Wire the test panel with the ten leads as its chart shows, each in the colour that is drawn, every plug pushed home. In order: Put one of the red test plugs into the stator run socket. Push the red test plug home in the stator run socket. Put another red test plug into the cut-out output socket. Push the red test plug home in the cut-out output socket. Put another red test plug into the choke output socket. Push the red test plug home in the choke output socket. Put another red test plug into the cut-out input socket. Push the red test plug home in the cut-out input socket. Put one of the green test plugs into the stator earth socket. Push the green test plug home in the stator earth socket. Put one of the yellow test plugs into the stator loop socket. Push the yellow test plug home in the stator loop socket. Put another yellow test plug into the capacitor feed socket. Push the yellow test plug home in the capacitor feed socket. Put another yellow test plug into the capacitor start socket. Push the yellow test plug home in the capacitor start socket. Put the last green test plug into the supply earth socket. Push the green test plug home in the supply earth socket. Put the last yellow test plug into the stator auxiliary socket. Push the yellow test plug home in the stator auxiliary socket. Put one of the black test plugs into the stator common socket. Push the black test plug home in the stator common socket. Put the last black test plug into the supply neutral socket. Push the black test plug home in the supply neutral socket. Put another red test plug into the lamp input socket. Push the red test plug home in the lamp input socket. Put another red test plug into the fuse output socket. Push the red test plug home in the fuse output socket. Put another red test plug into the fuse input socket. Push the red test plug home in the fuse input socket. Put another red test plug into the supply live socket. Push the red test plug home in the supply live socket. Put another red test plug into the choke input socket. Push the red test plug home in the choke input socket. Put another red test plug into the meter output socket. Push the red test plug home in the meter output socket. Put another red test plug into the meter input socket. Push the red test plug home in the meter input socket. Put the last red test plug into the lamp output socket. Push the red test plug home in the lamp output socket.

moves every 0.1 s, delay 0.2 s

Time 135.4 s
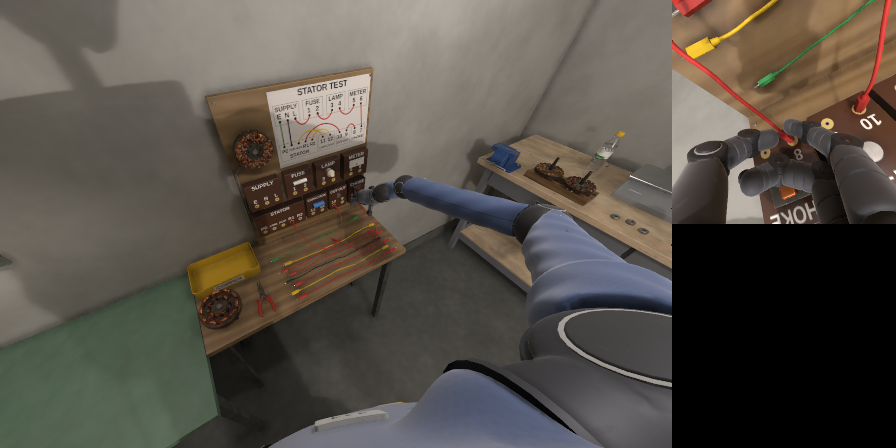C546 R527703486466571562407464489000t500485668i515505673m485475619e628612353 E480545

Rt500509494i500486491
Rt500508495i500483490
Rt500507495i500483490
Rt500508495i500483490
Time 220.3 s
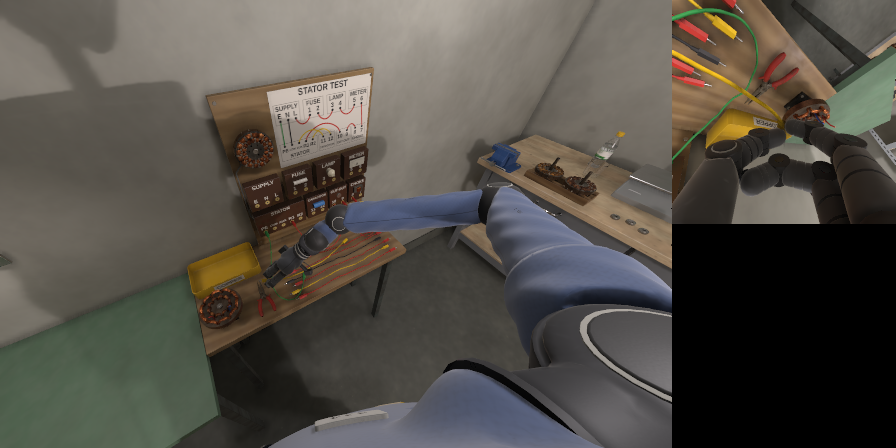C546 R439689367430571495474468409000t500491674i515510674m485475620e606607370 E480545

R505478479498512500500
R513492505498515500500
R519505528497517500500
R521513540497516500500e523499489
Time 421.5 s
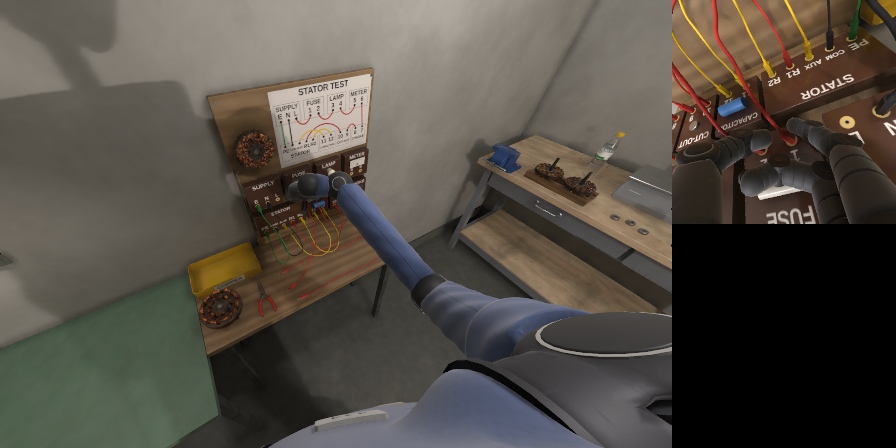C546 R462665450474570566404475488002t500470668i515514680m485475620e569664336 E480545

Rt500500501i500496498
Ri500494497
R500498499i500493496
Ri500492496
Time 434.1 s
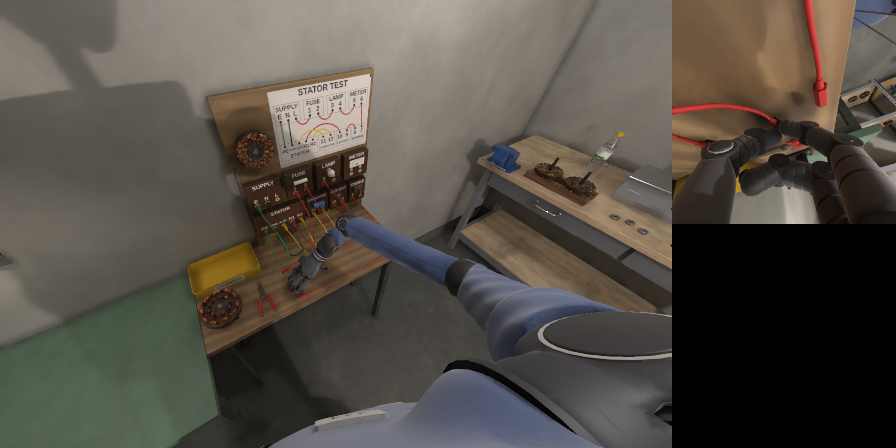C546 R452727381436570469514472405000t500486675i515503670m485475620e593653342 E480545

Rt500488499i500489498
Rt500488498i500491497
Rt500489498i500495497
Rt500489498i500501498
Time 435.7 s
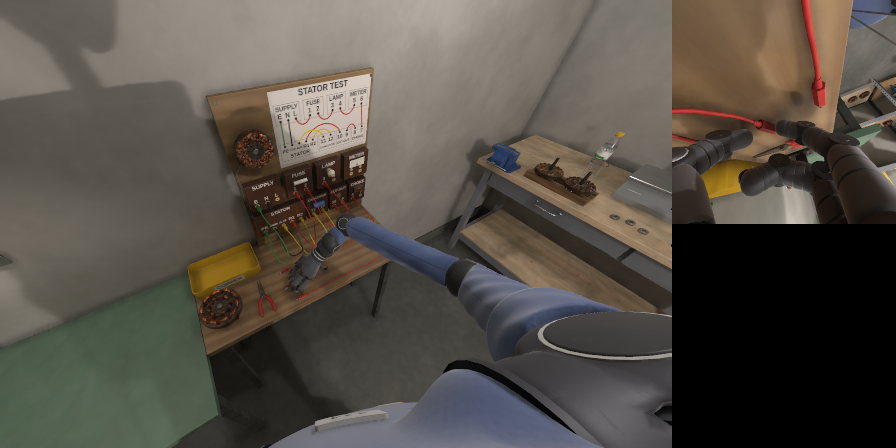C546 R453726380436570469514471405014t500450665i515498668m485475620e593653342 E480545

R499491499
hold
hold
hold
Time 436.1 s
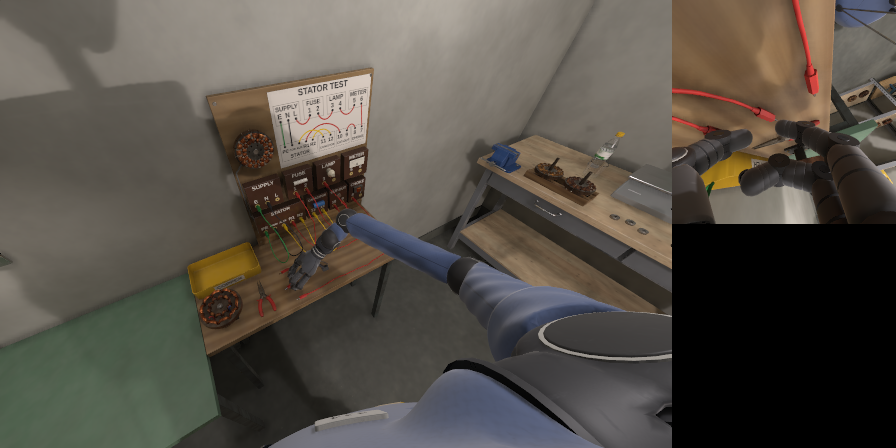C546 R453721380436570470514472405014t500450665i515498668m485475620e594652343 E480545

hold
R499502501500497500500
R498505503500495500500
R497507504500494500500
R498509503500495500500
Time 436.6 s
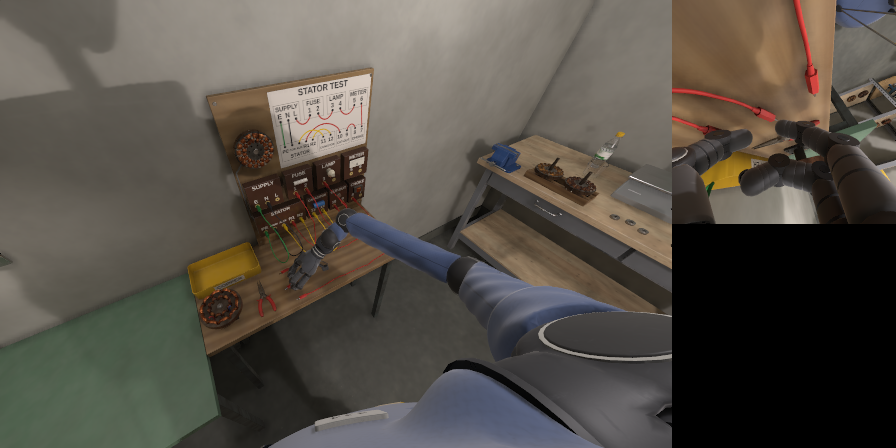C546 R453722381436570468515471405014t500450665i515498668m485475620e593652343 E480545

R499509502501497499500
R500508500
R500504499
R500501498500500500500
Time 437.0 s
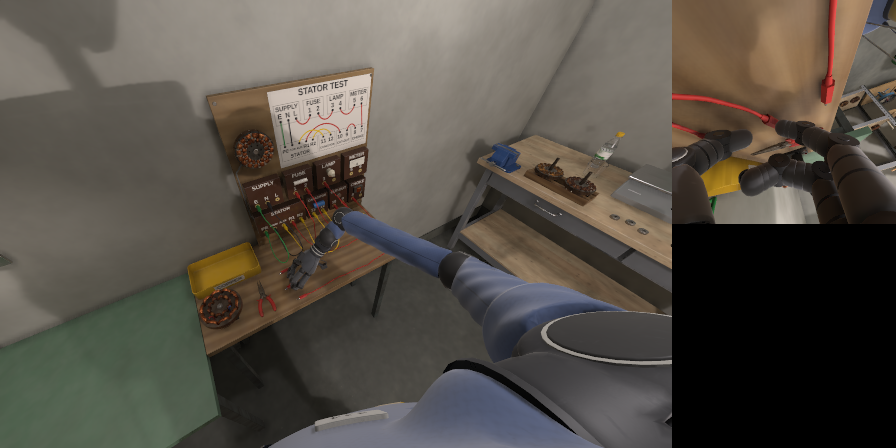C546 R452726382439570464522472407014t500450665i515498668m485475620e588650346 E480545

R499499499t500499499
hold
hold
Rt500499499
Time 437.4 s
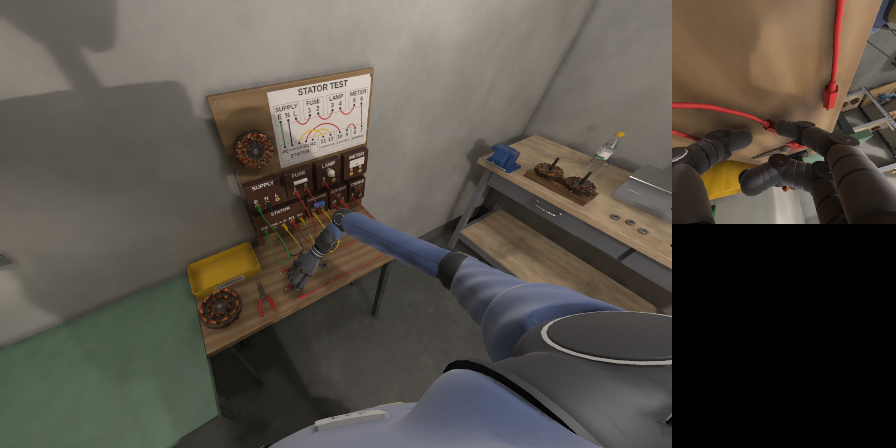C546 R452727382439570464522472407015t500450664i515498668m485475620e588651346 E480545

hold
Rt500516503
Rt500512506
Rt500511506
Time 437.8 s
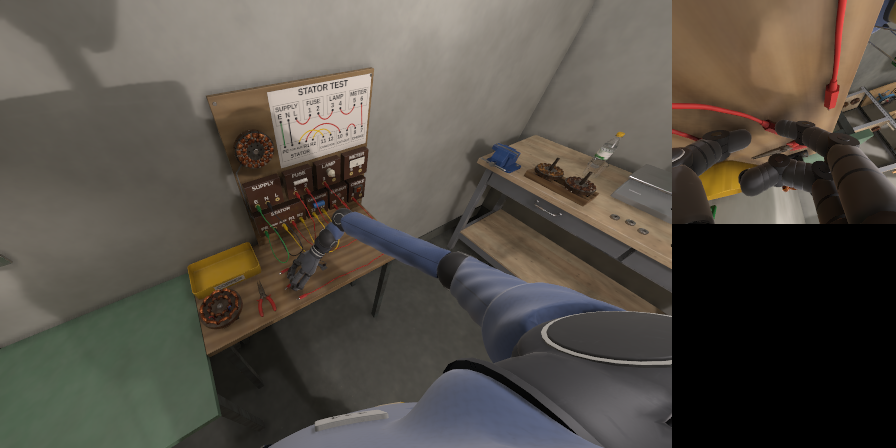C546 R452727382439570464522472407015t500449663i515498668m485475620e588651346 E480545

Rt500513504
Rt500516502
Rt500517500
Rt500518498
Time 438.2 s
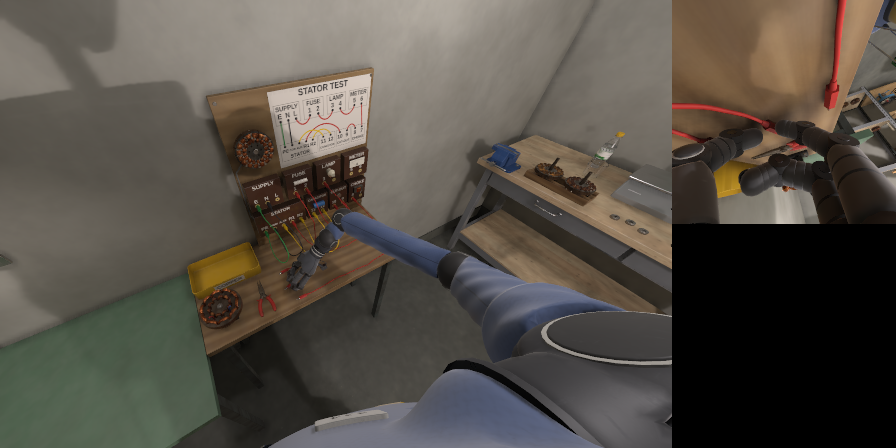C546 R452727382439570464522472407000t500464670i515498668m485475620e588651346 E480545

Rt500521494i500499500
Rt500523491i500496499
Rt500523490i500490497
Rt500523490i500486495
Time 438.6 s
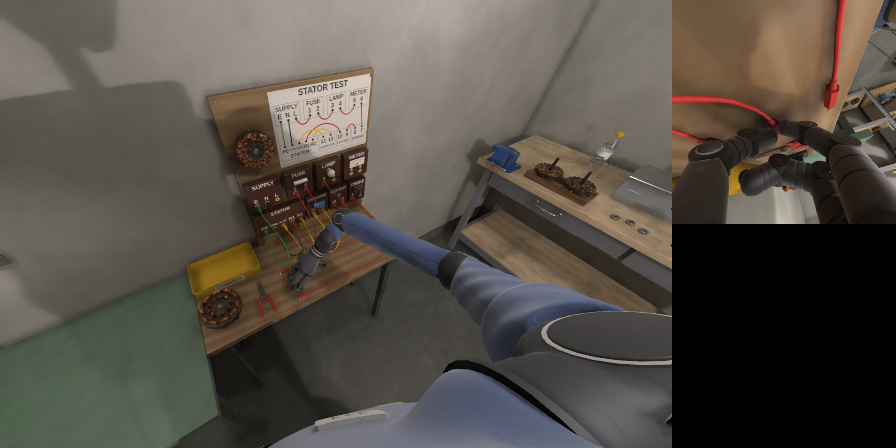C546 R452727382439570464522472407000t500482671i515503671m485475620e588651346 E480545

Rt500523489i500484492
Rt500521490i500482490
hold
hold
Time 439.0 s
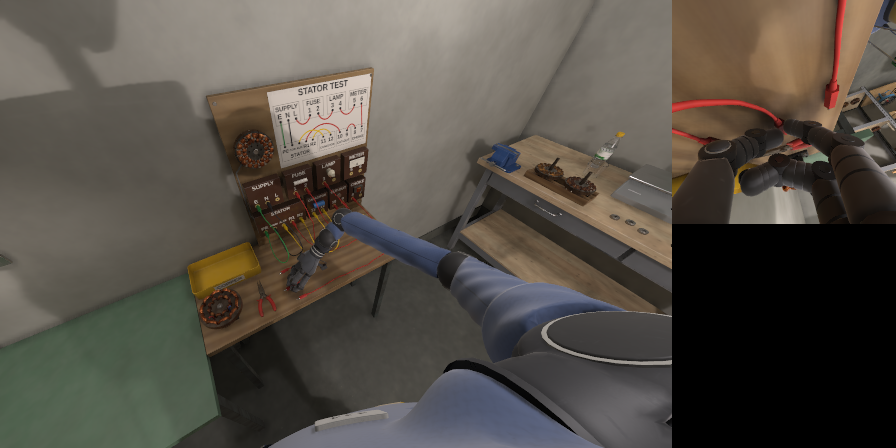C546 R452727382439570464522472407000t500488672i515508674m485475620e588651346 E480545

hold
hold
R500497499
hold
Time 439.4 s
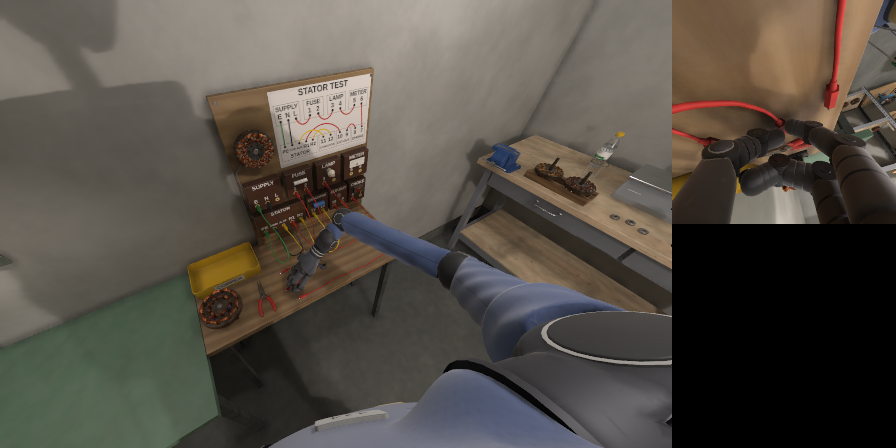C546 R452727382439570464522472407000t500490673i515509674m485475620e588651346 E480545

R499496499
R499496498
R499496499
R500494499
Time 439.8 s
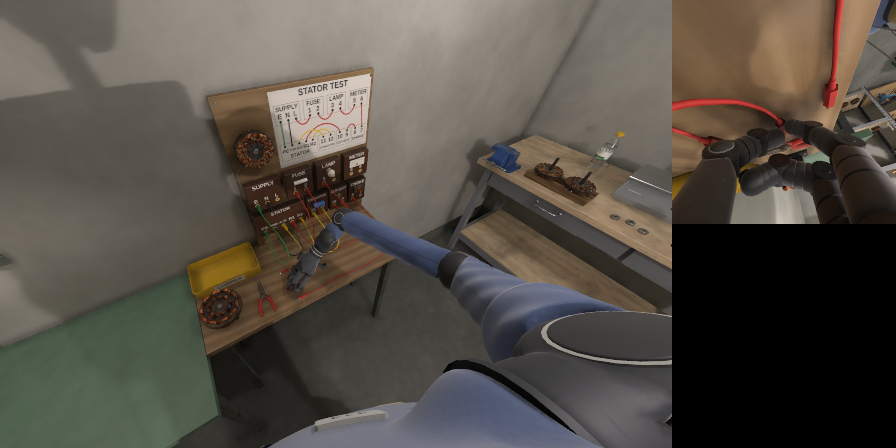C546 R452727382439570464522472407000t500490673i515510674m485475620e588650346 E480545

R500491499
hold
hold
hold
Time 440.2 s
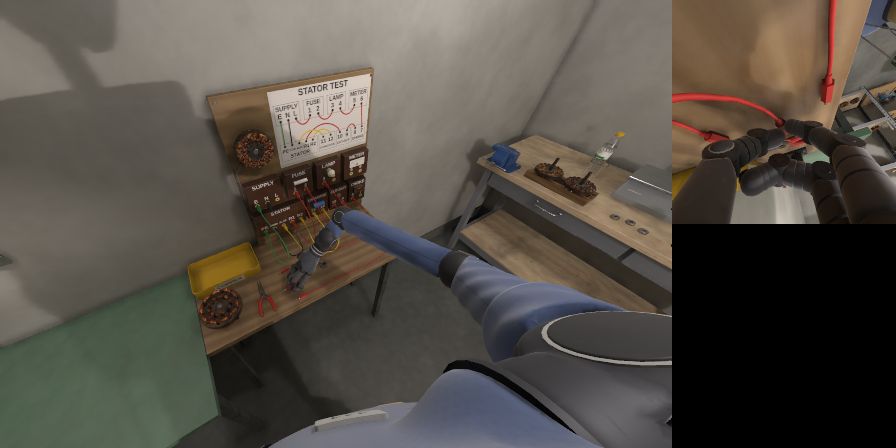C546 R452724382439570464522472407000t500490673i515510674m485475620e589650347 E480545

hold
hold
R506492504e505492507
R515486510e513482513
R526484518e521472518
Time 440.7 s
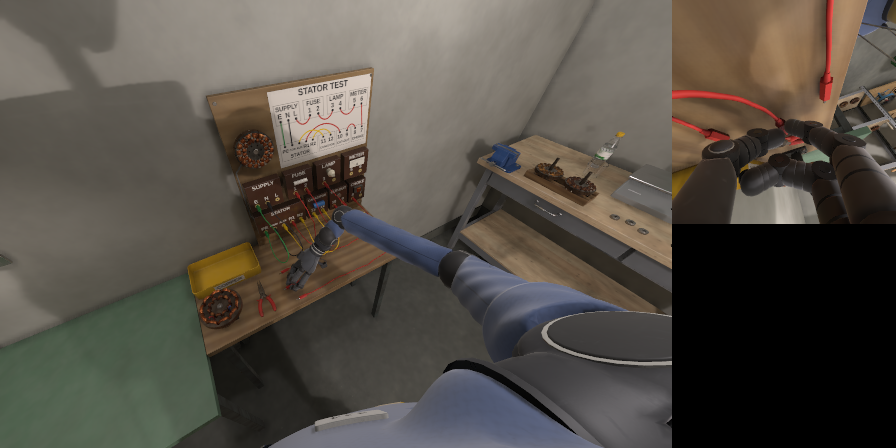C546 R452724382439570464522471407000t500490673i515510674m485475620e589649348 E480545

R532485521e524469517
R531480521500504500500e526477508
R524474516499509499500e528487498
R512471509498514499500
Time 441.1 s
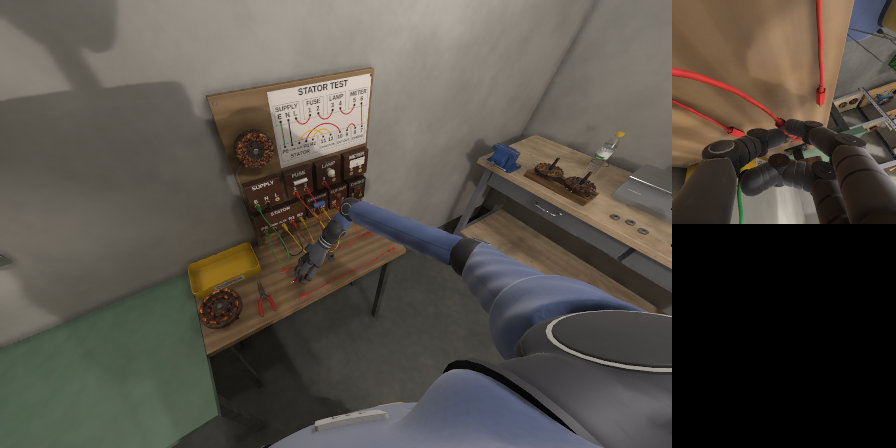C546 R463718390438571465521472406000t500490673i515510674m485475620e600638353 E480545

R503473503498518499500
R498475500498519499500
R498476501498519499500
R498477501497520500500
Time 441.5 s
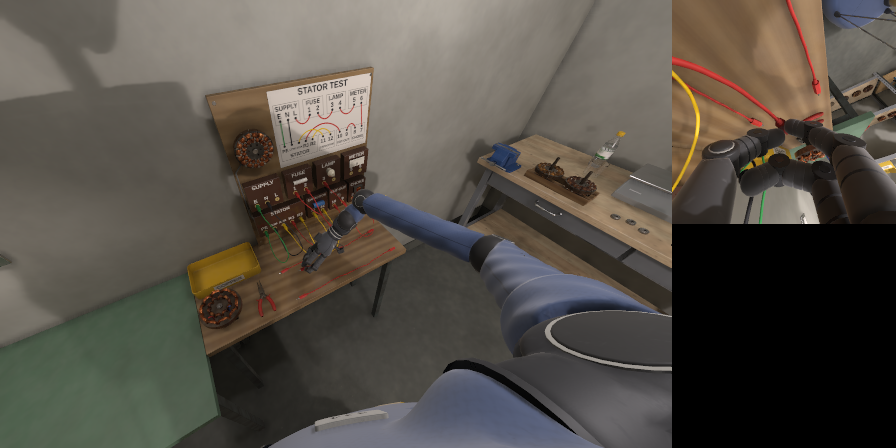C546 R468708394434571475503469405000t500490673i515510674m485475620e608637349 E480545

R499478501497520500500
R498477501498519500500
R497476501498519500500
R497477501498520500500
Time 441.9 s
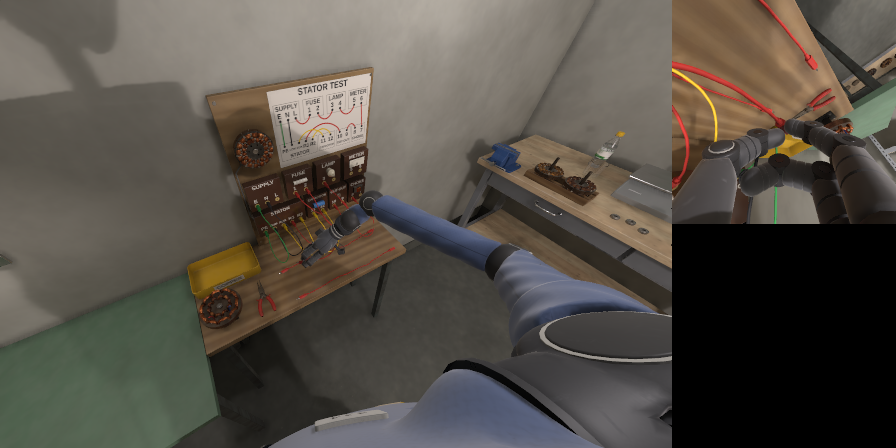C546 R467697396430571494473466410000t500490673i515510674m485475620e618639342 E480545

R498477501498520500500
R497476501498520500500
R497477501497520500500
R497477500497519501500
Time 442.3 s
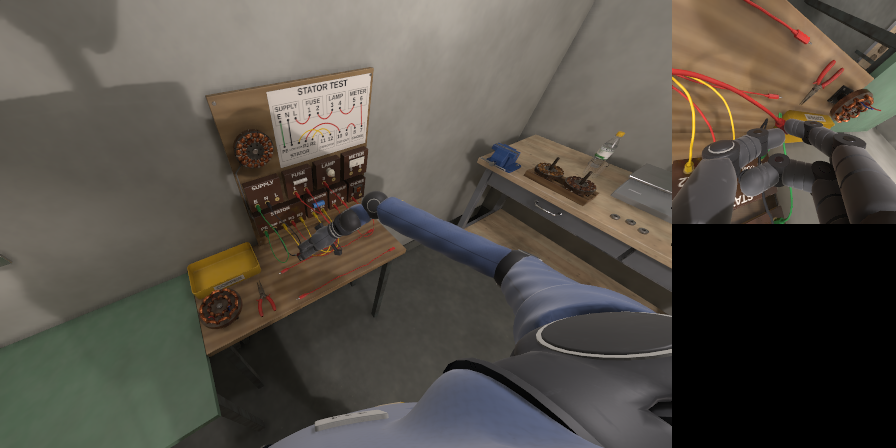C546 R466689398431572509451463421000t500490673i515510674m485475620e620639339 E480545

R497477501498519501500
R497476501498520501500
R496476501498520501500
R496477502498519501500
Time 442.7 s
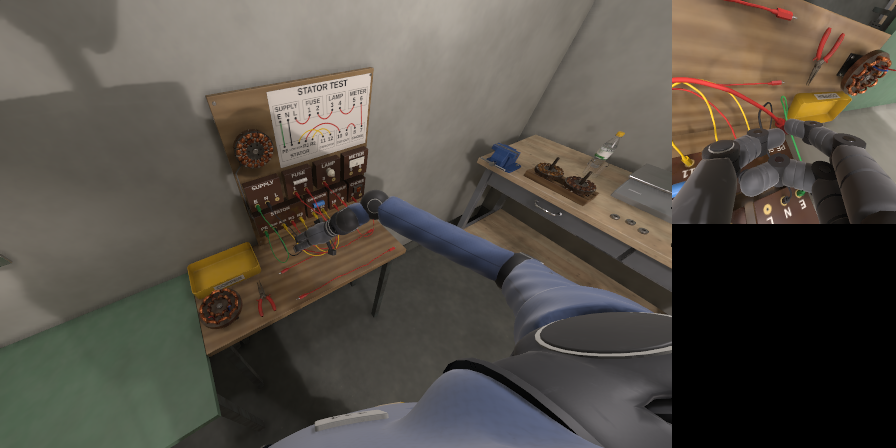C546 R466680399435572525431460439000t500490673i515509674m485475620e620641338 E480545

R495477503498519501500
R493478507498519501500
R489479514498519500500
R484483523498516500500
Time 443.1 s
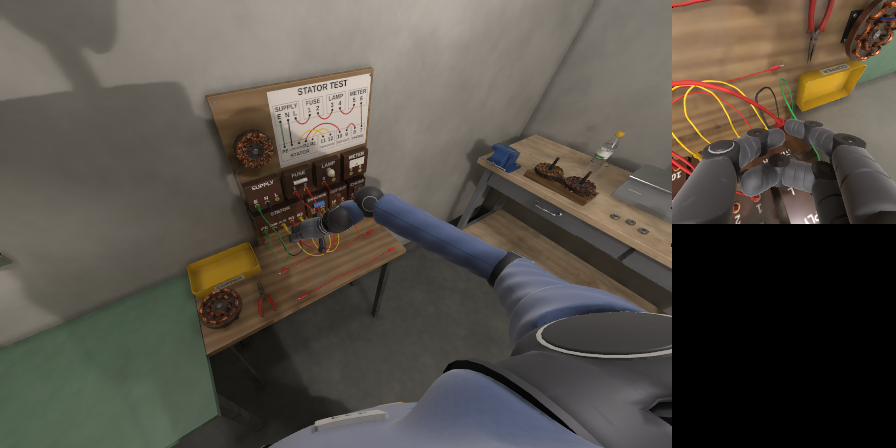C546 R465671401443572540418456463000t500490673i515509674m485475620e615642341 E480545

R480488530499513500500
R479493532500509500500
R480496531500505500500
R481497530500504500500
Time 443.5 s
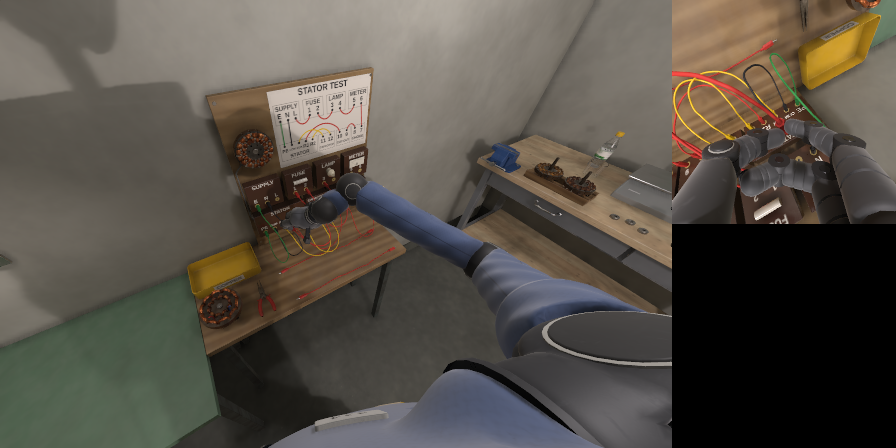C546 R460664411453572550412454484000t500490673i515509674m485475620e601642349 E480545

R481497529500503500500
R482499525500503500500
R486499521
R490498514501502500500
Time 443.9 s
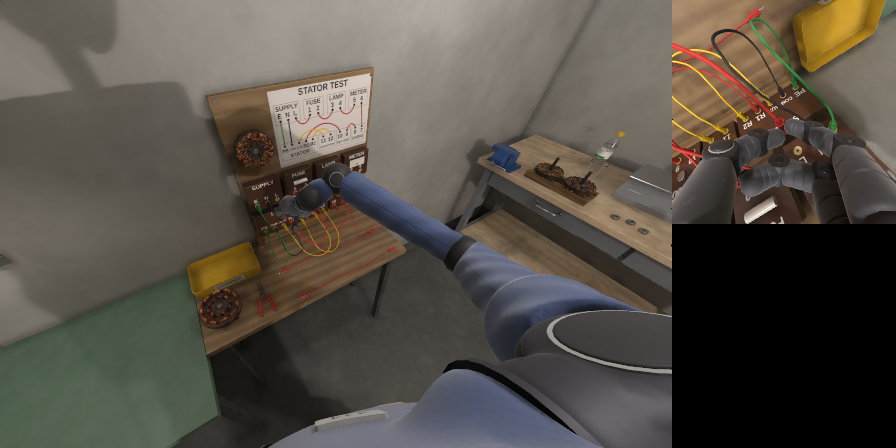C546 R451663426456573553412454490000t500490673i515509674m485475620e587641356 E480545

R494498509
R497498503
R498498500500500500500
hold
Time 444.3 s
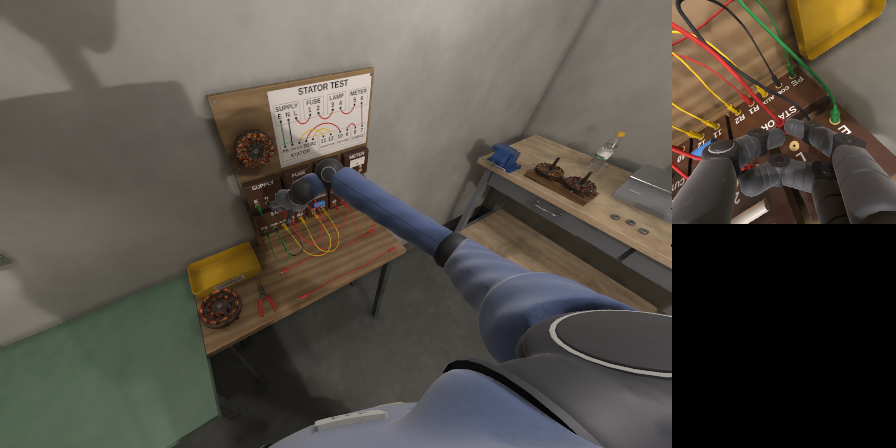C546 R448664432458573554411454492000t500490673i515509674m485475620e584640357 E480545

hold
hold
R499495506
R498492513501499500500
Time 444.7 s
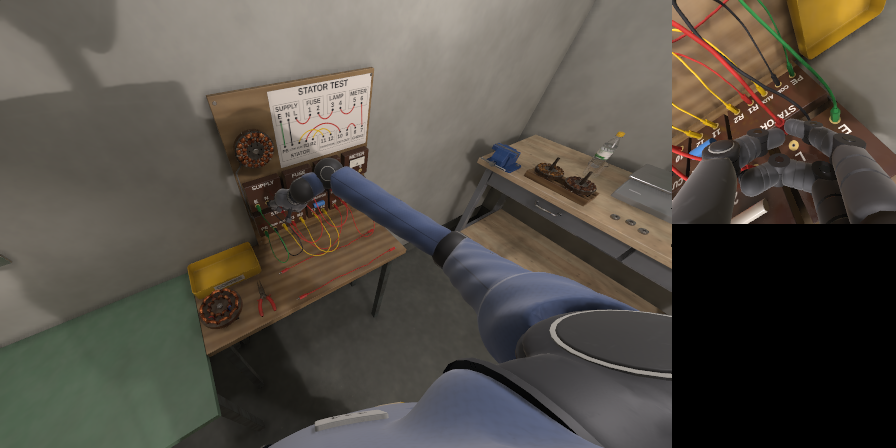C546 R447663432458573554411454493000t500490673i515509674m485475620e584640357 E480545

R496492515
R495496511
R496497505
hold
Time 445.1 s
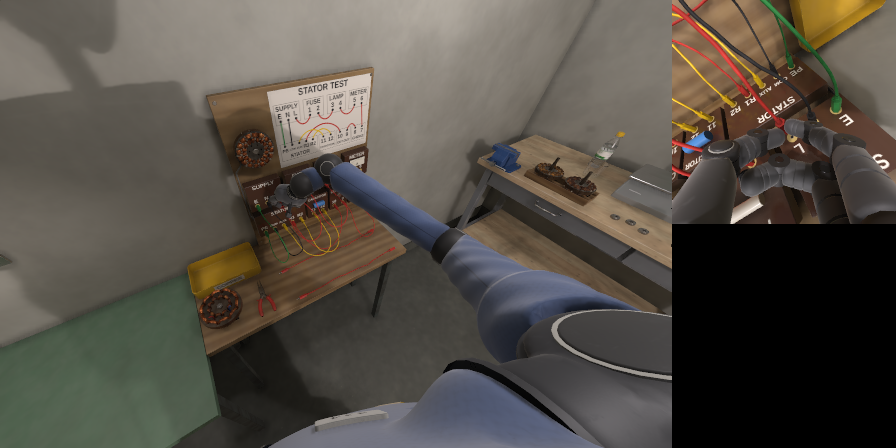C546 R446661437457572554412454491000t500490673i515509674m485475620e582639359 E480545

hold
hold
hold
hold
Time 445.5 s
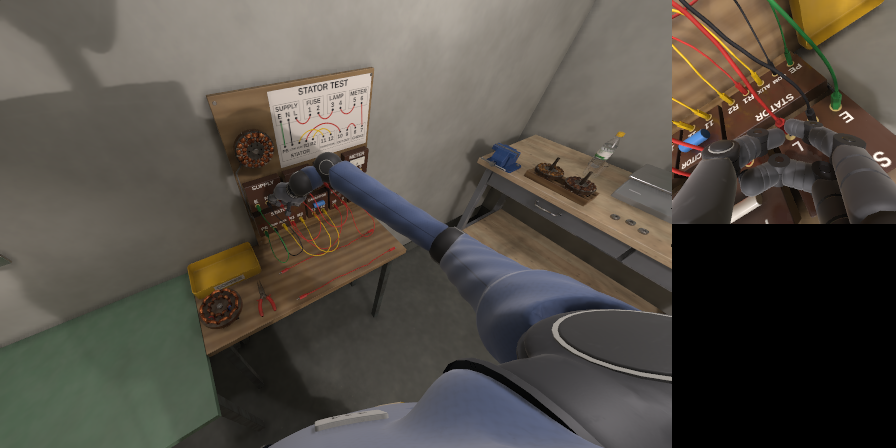C546 R446661438457572554412454491000t500490673i515509674m485475620e582638359 E480545

R498499501501500500500
R496499504
R496498505
R496497505
R496498504
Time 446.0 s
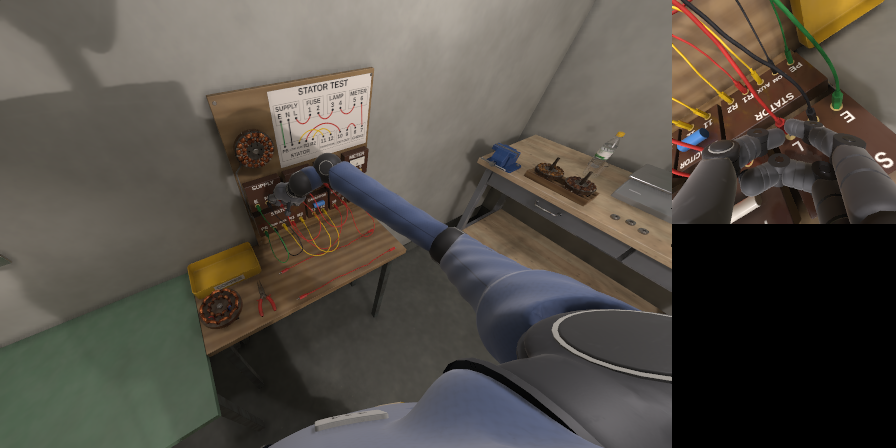C546 R445662440457572555411454491000t500490673i515509674m485475620e581638359 E480545

R496498503
R497498502
R497498501
hold
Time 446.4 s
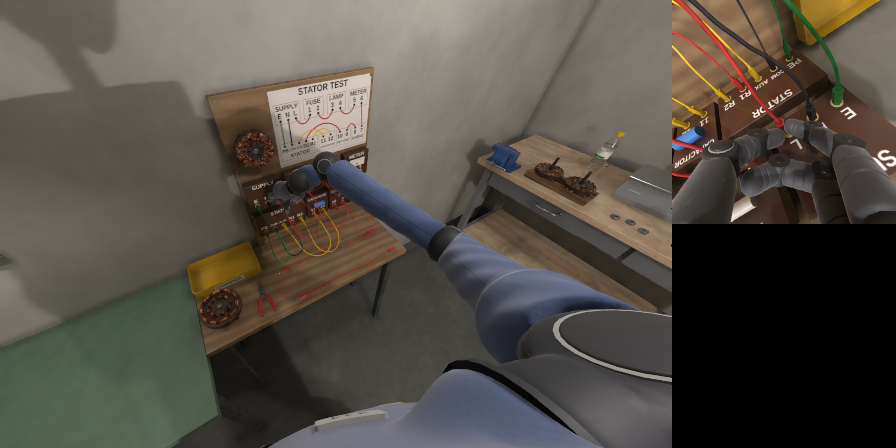C546 R444661442457572555411454491000t500490673i515509674m485475620e580638360 E480545

hold
Rt500487500i500507501
Rt500488500i500513504
Rt500488499i500518506
